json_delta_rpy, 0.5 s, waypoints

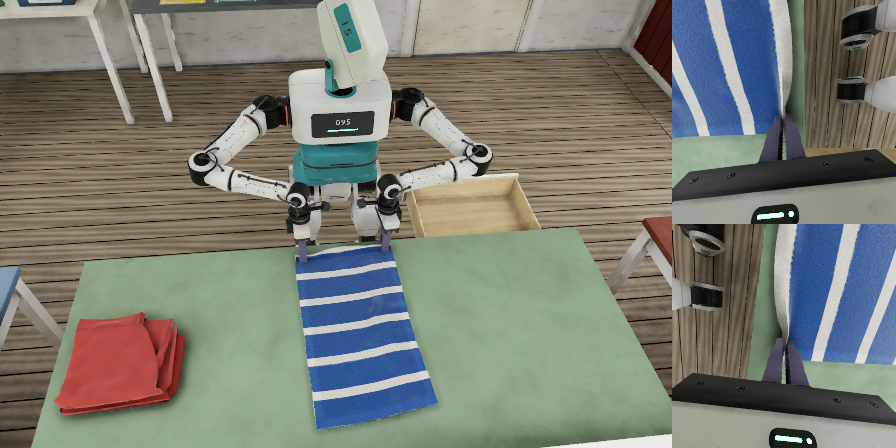R 429 -160 815, 14 0 -99, 99 4 14, 6. L 410 118 815, 10 1 -99, -99 -8 -10, 6. Base. Camera 1432 -175 2125, -65 8 -75, 11 99 1

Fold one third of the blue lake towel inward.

{"right": {"position": {"x": -1.8, "y": 0.5, "z": 7.0}, "rotation": {"roll": 0.0, "pitch": 0.1, "yaw": -0.1}}, "left": {"position": {"x": -1.3, "y": -0.1, "z": 7.5}, "rotation": {"roll": 0.0, "pitch": -0.1, "yaw": 0.1}, "grip": 0.00}, "base": {"forward": -0.1, "left": 0.0, "turn_left": 0.0}}
